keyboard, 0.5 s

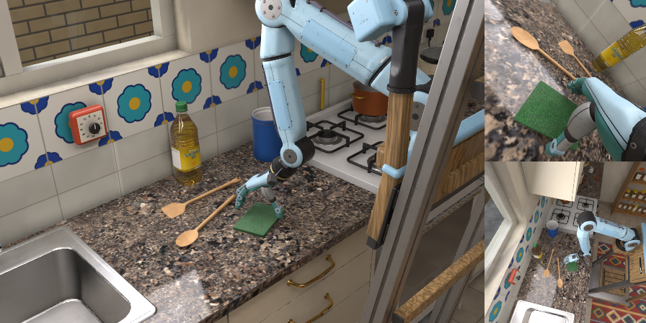R 12 879 1360, 0 100 0, -88 0 47, 96, tips 15 -19 119, 21 112 120, 4 113 122, -12 113 118, -28 110 98. Camera 915, -2 47 88, 100 4 0

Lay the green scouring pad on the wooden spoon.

> a2 f20 s3 thumb 0 7 4 index 0 -7 3 middle 0 -7 3 ring 0 -5 4 little 0 -7 5
